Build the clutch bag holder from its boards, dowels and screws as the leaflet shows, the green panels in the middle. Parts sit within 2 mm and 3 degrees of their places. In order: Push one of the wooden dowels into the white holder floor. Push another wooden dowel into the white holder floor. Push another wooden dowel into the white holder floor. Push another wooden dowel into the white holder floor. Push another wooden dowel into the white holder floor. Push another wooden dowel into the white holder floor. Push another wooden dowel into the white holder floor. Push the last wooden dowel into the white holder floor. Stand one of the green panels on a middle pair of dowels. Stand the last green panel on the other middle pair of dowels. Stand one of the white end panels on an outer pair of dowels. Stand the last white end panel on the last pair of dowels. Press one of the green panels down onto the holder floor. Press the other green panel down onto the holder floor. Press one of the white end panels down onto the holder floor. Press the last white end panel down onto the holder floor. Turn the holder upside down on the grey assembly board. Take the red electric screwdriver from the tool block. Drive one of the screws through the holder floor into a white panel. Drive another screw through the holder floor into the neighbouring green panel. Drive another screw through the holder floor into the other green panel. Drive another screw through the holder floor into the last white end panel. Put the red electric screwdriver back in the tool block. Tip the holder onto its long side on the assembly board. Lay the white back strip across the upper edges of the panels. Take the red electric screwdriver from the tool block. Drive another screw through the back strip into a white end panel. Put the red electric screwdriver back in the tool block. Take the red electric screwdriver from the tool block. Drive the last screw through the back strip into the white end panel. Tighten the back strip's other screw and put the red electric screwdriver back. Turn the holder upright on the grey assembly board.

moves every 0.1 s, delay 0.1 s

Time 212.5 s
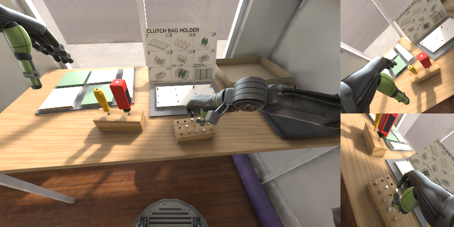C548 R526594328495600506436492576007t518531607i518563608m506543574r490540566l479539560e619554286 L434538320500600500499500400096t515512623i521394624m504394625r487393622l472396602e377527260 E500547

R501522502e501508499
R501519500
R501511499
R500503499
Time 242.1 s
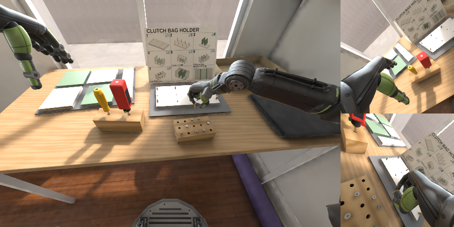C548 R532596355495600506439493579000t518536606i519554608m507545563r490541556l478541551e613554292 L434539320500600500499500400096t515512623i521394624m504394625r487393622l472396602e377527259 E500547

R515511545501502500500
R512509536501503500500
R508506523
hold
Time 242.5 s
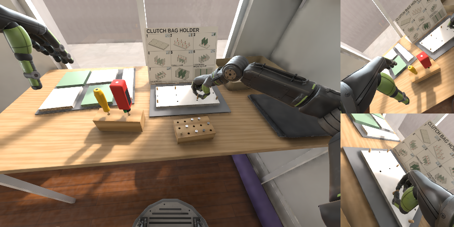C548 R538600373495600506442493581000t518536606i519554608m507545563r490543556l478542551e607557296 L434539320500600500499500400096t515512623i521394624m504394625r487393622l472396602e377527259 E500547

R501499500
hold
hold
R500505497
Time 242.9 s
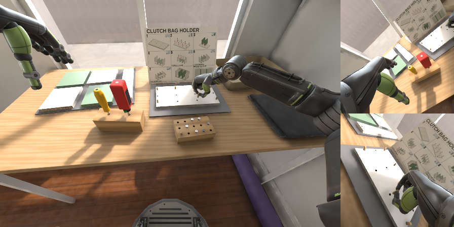C548 R538601374495600506442492581000t518536606i519554608m507545563r490543556l478542551e607557297 L434539320500600500499500400096t515512623i521394624m504394625r487393622l472396602e377527259 E500547

R499509495
R500509497
R500505499
R500504500
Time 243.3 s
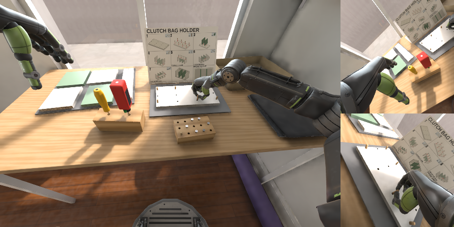C548 R538604373496600506442492581000t518536606i519554608m507545563r490543556l478542551e608559296 L434539320500600500499500400096t515512623i521394624m504394625r487393622l472396602e377527259 E500547

R500504501
hold
hold
hold
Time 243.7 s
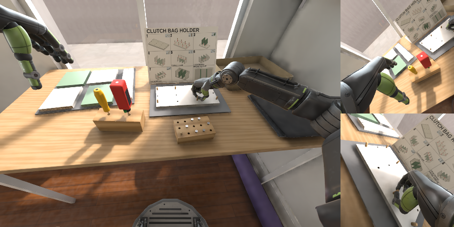C548 R538606374495600506442492581000t518535606i519554608m507545563r490543556l478542551e607560296 L434539320500600500499500400096t515512623i521394624m504394625r487393622l472396602e377527259 E500547

R501501499t502514492i503488492m500500501r500500501l501499501
R501505498t503522486i504481486
R501509498t504525483i506479483l500500501
R501512498t504526482i506477482e500502500
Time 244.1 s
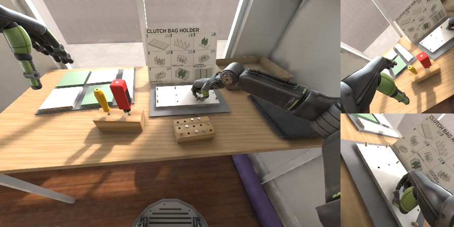C548 R538606374495600507442491581000t518536606i519554608m507545564r490543557l478541551e608560296 L434539320500600500499500400096t515512623i521394624m504394625r487393622l472396602e377527259 E500547

R500515498m500500499r500500499l500501499
R500518498
R501517498
hold
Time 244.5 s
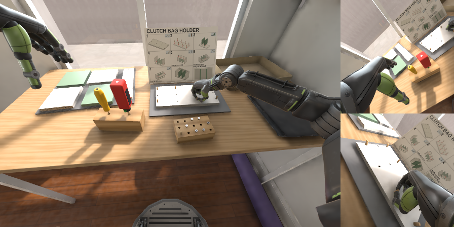C547 R538608375495600508443490581000t518536606i519554608m507545563r490543556l478542551e608560297 L434538320500600500499500400096t515512623i521394624m504394625r487393622l472396602e377527260 E500547

hold
R500508499t503522486i505479485
R500502499t501515492i503485491
R500499499t500505497i501495497
R500496499t500499500i500501500
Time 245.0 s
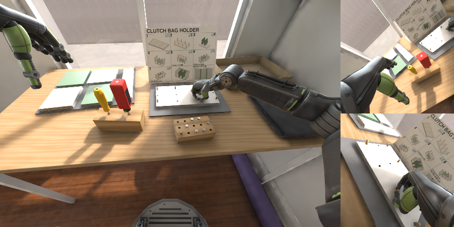C548 R538608374495600507442492581000t518536606i519554608m507545563r490543556l478542551e608560297 L434538320500600500499500400096t515512623i521394624m504394625r487393622l472396602e377527260 E500547

R500487498t500496501i499503500
R500478498t500495501i499505500
R500474496t500494501i499508500m500499505r500498504l500498503
R497475492500499500500t500498500m500498507r500499504l500499503
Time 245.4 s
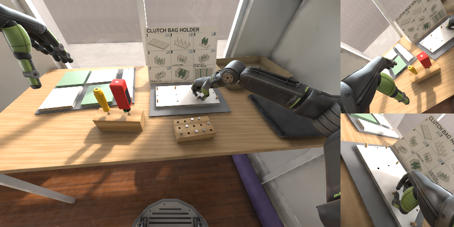C548 R538603373495600507442492581003t518532606i518557608m507545563r490543556l478542551e608558296 L434538320500600500499500400096t515512623i521394624m504394625r487393622l472396602e377527259 E500547

R492478479m500499507r500498507l501498506e506488496
R486483466500498500500m499500506r500499505l501499504e509489493
R482489458r500500503l500500503e509491492
R481493455500498500500r500500502l500500502
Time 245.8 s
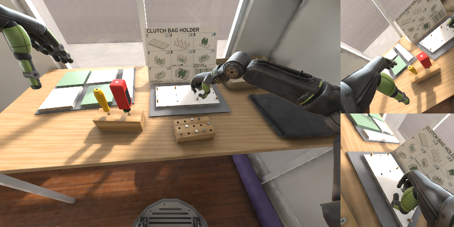C548 R534595365495600507441492580008t518530607i518563608m507543571r490540563l478540556e610554294 L434539320500600500499500400096t515512623i521394624m504394625r487393622l472396602e377527259 E500547

R480497453499498500500m500501502r500500502
R480498454499498500500
R480500454r500500501l501500501
R480500453500498500500r500500501
